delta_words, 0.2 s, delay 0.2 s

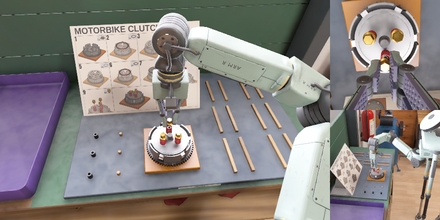R 13 456 411, 0 100 0, -100 0 0, 13. Camera 590, 0 72 69, 100 0 0

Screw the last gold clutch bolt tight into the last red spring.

R down 14 cw 8 close 4
